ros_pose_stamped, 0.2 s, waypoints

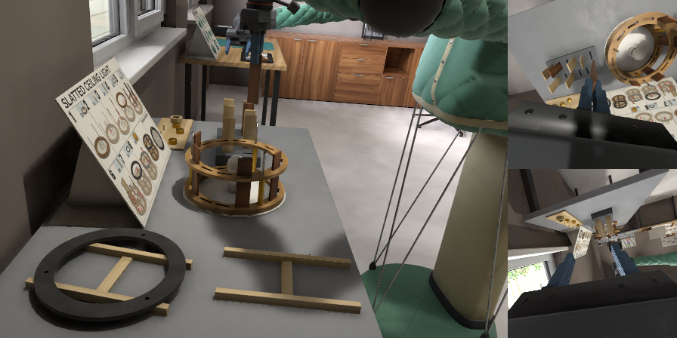R 702 -524 973, 15 89 -42, -99 17 1, 66. L 684 72 1057, 0 0 -100, 52 85 0, 4. Camera 791 1214 1259, -10 -91 -41, -99 8 8
right_pose: {position: {x: 0.7019, y: -0.5243, z: 0.9725}, orientation: {x: -0.542, y: 0.647, z: 0.348, w: 0.409}}
right_gripper: {position: 0.0663}
left_pose: {position: {x: 0.6835, y: 0.0723, z: 1.0567}, orientation: {x: -0.270, y: -0.963, z: 0.001, w: 0.001}}
left_gripper: {position: 0.0039}

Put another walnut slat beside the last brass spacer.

right_pose: {position: {x: 0.7017, y: -0.5239, z: 0.9728}, orientation: {x: -0.541, y: 0.647, z: 0.348, w: 0.409}}
left_pose: {position: {x: 0.6497, y: 0.1550, z: 1.0567}, orientation: {x: -0.406, y: -0.914, z: -0.002, w: 0.001}}
left_gripper: {position: 0.0000}
